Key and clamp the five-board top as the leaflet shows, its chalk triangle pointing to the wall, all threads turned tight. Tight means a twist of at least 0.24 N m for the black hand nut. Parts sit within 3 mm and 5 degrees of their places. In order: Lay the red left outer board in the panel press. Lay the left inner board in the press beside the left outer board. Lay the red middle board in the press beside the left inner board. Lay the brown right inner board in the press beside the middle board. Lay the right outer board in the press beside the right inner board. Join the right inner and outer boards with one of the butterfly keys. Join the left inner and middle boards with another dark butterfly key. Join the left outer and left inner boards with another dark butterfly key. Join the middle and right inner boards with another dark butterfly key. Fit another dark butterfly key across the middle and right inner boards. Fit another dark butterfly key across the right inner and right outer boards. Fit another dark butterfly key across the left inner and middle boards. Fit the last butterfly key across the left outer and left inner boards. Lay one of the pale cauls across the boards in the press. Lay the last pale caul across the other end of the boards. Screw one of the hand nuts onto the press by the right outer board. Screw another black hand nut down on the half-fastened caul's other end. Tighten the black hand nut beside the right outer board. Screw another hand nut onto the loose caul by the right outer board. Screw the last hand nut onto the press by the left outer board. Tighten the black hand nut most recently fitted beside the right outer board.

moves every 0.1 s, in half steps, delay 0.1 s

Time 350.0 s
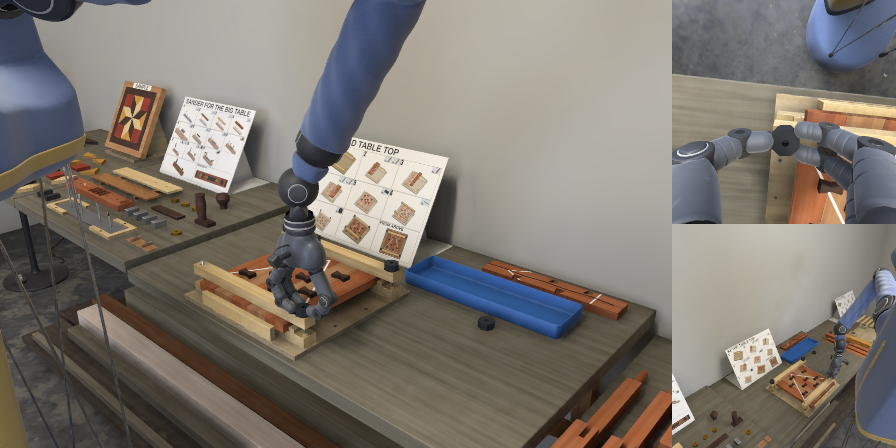C523 R480665529500600500437500578024t500476658i515521660m485524660e522499465

R496496498498594498500
R498496498498592500500
R498496500500592500500
R498496500500592500500
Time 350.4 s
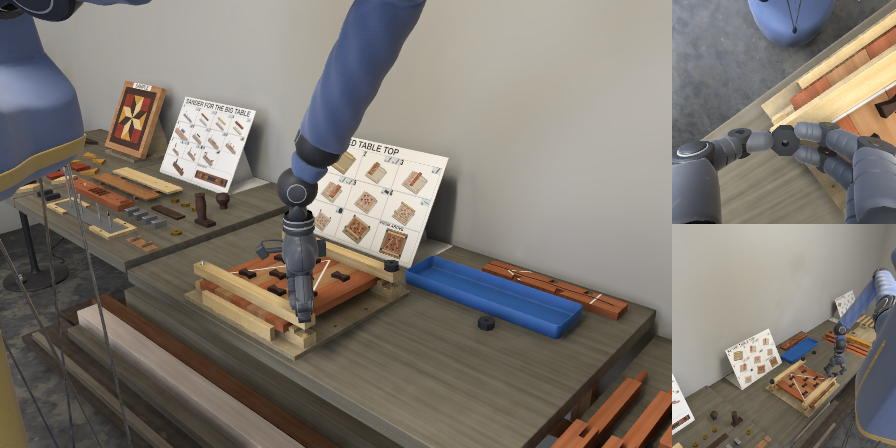C523 R480665529500600500505500600024t500476658i515521660m485524660e522499465

R498496500500590500500t500511495i500490495m500489495e498502492
R498496500498592500500t500503499i500497499m500497499
R498496498498582502500t500499500i500501500m500501500
R498496498500544502500t500498500i500503500m500503500
